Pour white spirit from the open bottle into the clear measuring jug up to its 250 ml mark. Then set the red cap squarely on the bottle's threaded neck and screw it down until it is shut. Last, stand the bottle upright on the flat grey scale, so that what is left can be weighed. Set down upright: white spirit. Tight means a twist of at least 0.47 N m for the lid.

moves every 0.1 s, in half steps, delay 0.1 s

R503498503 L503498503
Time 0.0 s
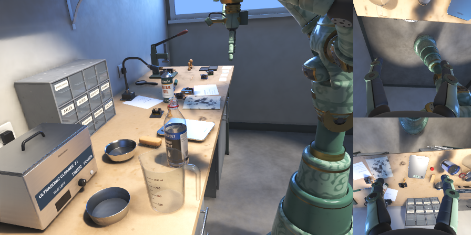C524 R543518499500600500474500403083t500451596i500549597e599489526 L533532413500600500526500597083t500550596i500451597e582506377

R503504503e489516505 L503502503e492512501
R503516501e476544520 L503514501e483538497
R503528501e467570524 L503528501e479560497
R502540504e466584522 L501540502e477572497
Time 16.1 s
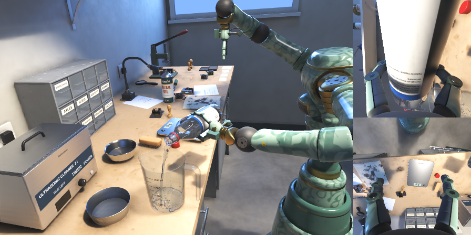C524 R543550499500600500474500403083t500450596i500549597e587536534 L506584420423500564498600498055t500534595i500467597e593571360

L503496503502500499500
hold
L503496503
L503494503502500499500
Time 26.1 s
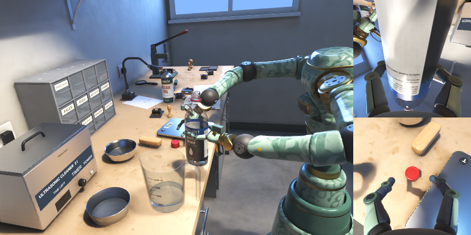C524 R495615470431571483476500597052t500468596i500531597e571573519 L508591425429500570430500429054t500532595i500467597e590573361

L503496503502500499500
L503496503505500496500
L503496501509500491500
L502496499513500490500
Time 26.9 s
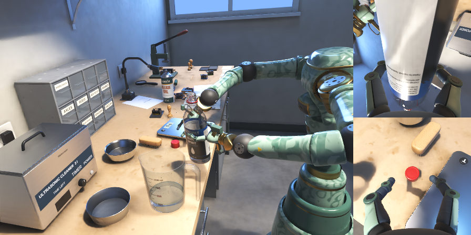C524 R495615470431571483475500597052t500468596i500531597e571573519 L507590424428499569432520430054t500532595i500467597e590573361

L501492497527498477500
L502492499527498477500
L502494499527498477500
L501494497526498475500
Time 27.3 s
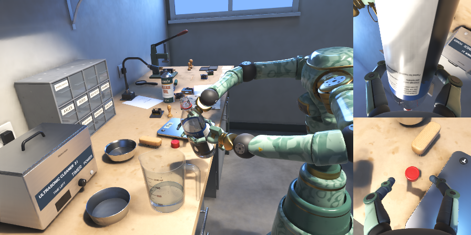C524 R495615470431571483476500597052t500468596i500531597e571573519 L507589423427498568439545435054t500532595i500467597e591573361

L501494497526498475500
L503494497527498477500
L503496497527498477500
L502498499527498477500
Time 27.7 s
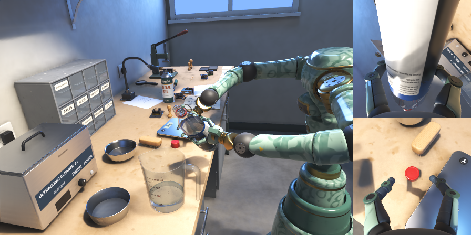C524 R495615470431571483476500597052t500468596i500531597e571573519 L507589422425499567452570447054t500532595i500467597e591572361

L502498499527498477500
L501498497527498477500
L503500497528498474500
L503502497528498474500
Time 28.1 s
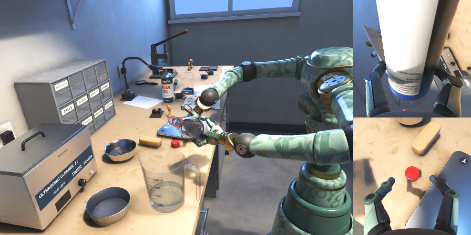C524 R495615470431571483476500597052t500468596i500531597e571573519 L506589421424499565464585460054t500532595i500467597e591572361

L502500499525498478500
L502498499524498480500
L503490503524500480500
L506482504522500481500
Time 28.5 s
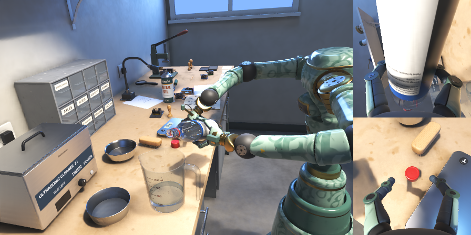C524 R495615470431571483475500597052t500468596i500531597e571573519 L506589420423500564483596480054t500532595i500467597e592572360

L506480504519500485500
L503480503518500485500
L502484504515500489500
L503486503511500491500
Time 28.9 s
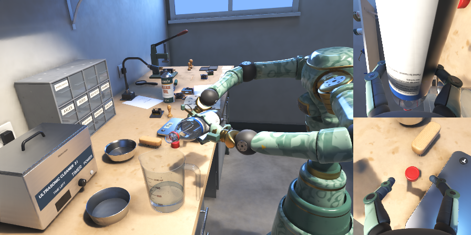C524 R495615470431571483476500597052t500468596i500531597e571573519 L506586420423500564495600494054t500532595i500467597e592571360

L503486503509500491500
L503486501508500494500
L503490503507500497500
L503492503
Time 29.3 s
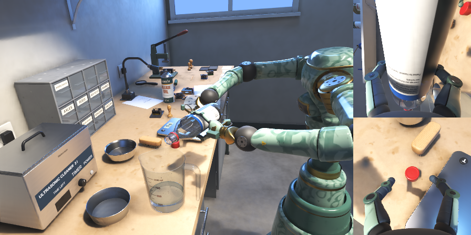C524 R495615470431571483476500597052t500468596i500531597e571573519 L506583420423500564500600500054t500532595i500467597e593571360

hold
hold
hold
hold
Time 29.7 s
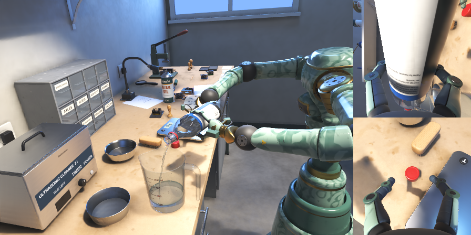C524 R495615470431571483475500597052t500468596i500531597e571573519 L506583420423499564501600502054t500532595i500467597e593571360

L503498503501500497500
hold
L503496503500500500500
hold
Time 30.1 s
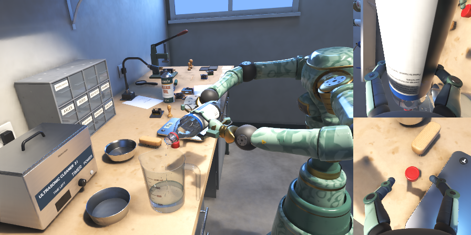C524 R495615470431571483476500597052t500468596i500531597e571573519 L506583420423500564502600502054t500532595i500467597e593571360

hold
hold
hold
hold
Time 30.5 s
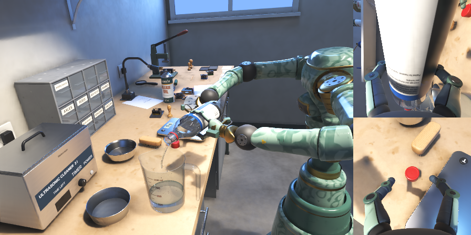C524 R495615470431571483476500597052t500468596i500531597e571573519 L506583420424500564501600502054t500532595i500467597e593571360

L504498505
hold
L504498505
hold
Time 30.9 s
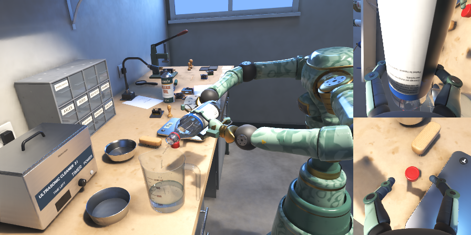C524 R495615470431571483476500597052t500468596i500531597e571573519 L506583420423500564501600502054t500532595i500467597e593571360

hold
hold
hold
hold
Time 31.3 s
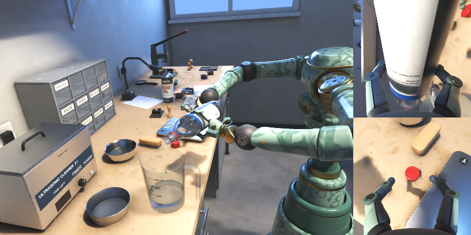C524 R495615470431571483475500597052t500468596i500531597e571573519 L506583420424500564501600502054t500532595i500467597e593571360

hold
L503496503502500499500
L503494503
L503494503502500499500
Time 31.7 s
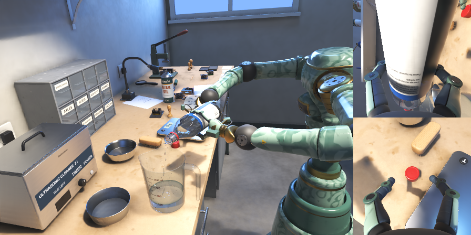C524 R495615470431571483475500597052t500468596i500531597e571573519 L506583420424500564502600502054t500532595i500467597e593571360

hold
hold
hold
L503496503
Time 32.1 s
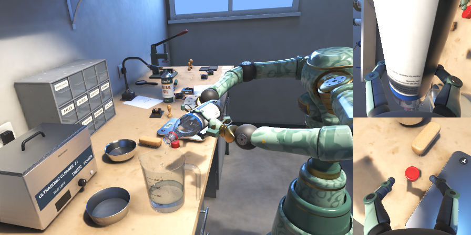C524 R495615470431571483476500597052t500468596i500531597e571573519 L506582420424500564502600503054t500532595i500467597e593571360

hold
L503496503502500499500
hold
hold
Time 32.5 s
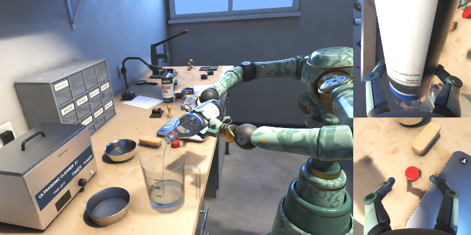C524 R495615470431571483475500597052t500468596i500531597e571573519 L506582420424500565502600504054t500532595i500467597e593571360

hold
hold
hold
hold
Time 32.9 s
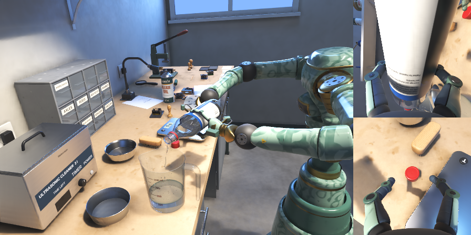C524 R495615470431571483476500597052t500468596i500531597e571573519 L506582420424500565502600504054t500532595i500467597e593571360

hold
hold
L503494503501500497500
L503494503503500497500
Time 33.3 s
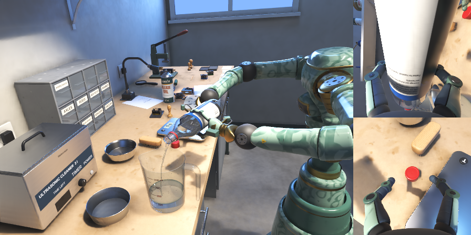C524 R495615470431571483475500597052t500468596i500531597e571573519 L506582420424500565503600504054t500532595i500467597e593571360

L503494503
hold
L504500505499500503500
L506504504495500504500
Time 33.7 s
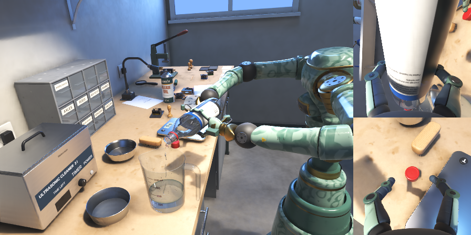C524 R495615470431571483476500597052t500468596i500531597e571573519 L506581420424500565504600505054t500532595i500467597e593571360

L506510504490500507500
L504516505487500510500
L504520505482500515500
L504518505480500518500
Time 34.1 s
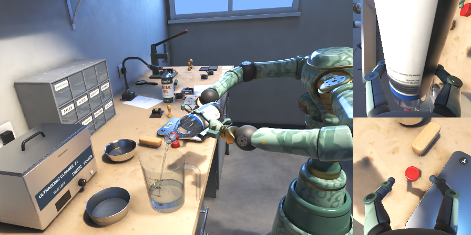C524 R495615470431571483475500597052t500468596i500531597e571573519 L506584420424500565499600498054t500532595i500467597e593571360

L504508505478500519500
L504500505477500522500
L505498506477502522500
L506496508475502522500
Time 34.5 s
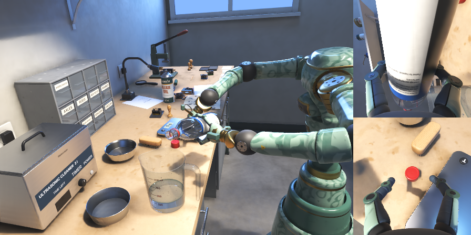C524 R495615470431571483475500597052t500468596i500531597e571573519 L506587421424499565484597482054t500532595i500467597e592572360

L503496507473502523500
L503496507475502522500
L505498506475502522500
L505500506475500522500
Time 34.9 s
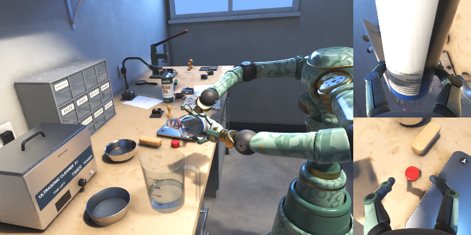C524 R495615470431571483476500597052t500468596i500531597e571573519 L507587422425499566466586463054t500532595i500467597e592572361

L505500506475500522500
L505500506475502522500
L505500506473502523500
L505502506474502525500
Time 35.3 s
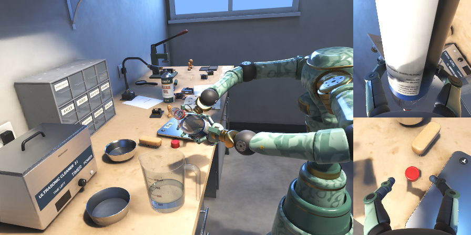C524 R495615470431571483476500597052t500468596i500531597e571573519 L507587423426499567451570448054t500532595i500467597e591572361

L505502506476502524500
L505502506475502522500
L505504506475502522500
L503504507475500522500
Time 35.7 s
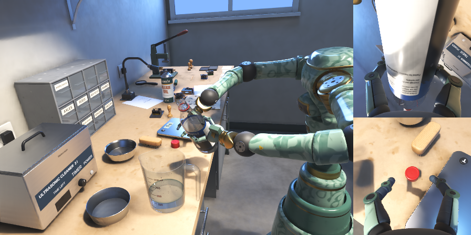C524 R495615470431571483475500597052t500468596i500531597e571573519 L507588424427498569439548437054t500532595i500467597e591573361

L503504507473500523500
L505504506473502523500
L505504506475502522500
L505502506475502522500
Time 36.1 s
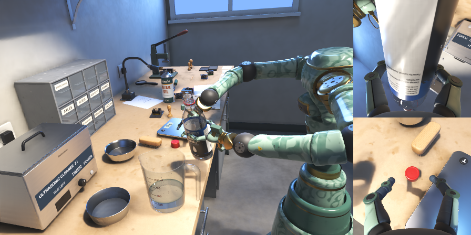C524 R495615470431571483476500597052t500468596i500531597e571573519 L508590424428499569432524430054t500532595i500467597e590573361

L505502506475502522500
L505502506479502521500
L504500505488500512500
hold
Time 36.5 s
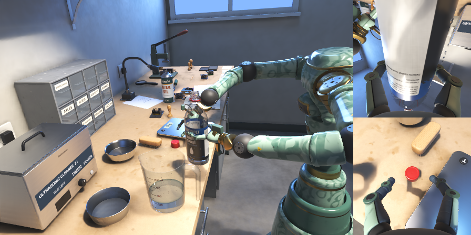C524 R495615470431571483475500597052t500468596i500531597e571573519 L508591425429500570430501429054t500532595i500467597e590574361

hold
hold
L503498503
hold
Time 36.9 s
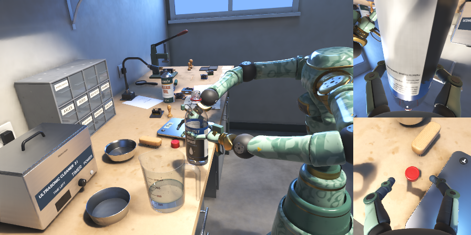C524 R495615470431571483476500597052t500468596i500531597e571573519 L508591425429500570430500429054t500532595i500467597e590574361

hold
hold
hold
L501502506
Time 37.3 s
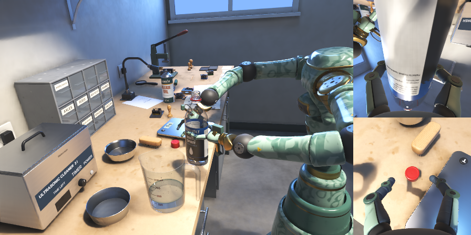C524 R495615470431571483476500597052t500468596i500531597e571573519 L508591425429500570430501429054t500532595i500467597e590574361

L497506512
L491512519
L486518526
L487522524498500501500
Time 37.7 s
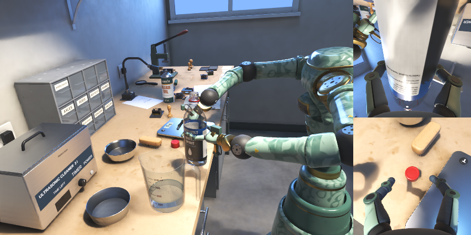C524 R495615470431571483476500597052t500468596i500531597e571573519 L506593428429500570430501429054t500532595i500467597e586577363

L491524519
L497522512
L502518505
L503514503
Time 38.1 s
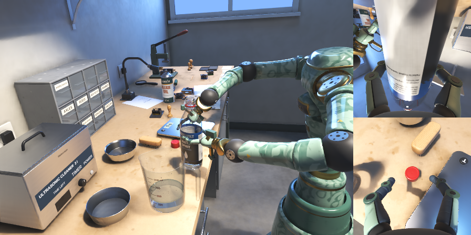C524 R495615470431571483475500597052t500468596i500531597e571573519 L504599431429500570430500429054t500532595i500467597e583580365

L503508503
hold
hold
hold
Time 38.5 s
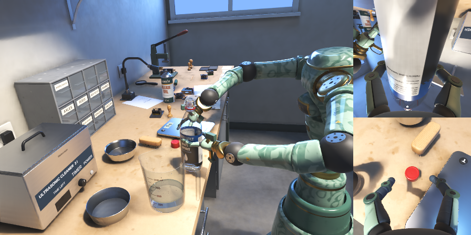C524 R495615470431571483476500597052t500468596i500531597e571573519 L504600431429500570430500429054t500532595i500467597e583580365

R505492502498498501500 Lt500478496i500534491
R505484502496494502500 L504502500t500501500i500500501
R503476503496488500500 L511502495t500502500i500498500
R505468502494482501500 L519500489t500503500i500497500
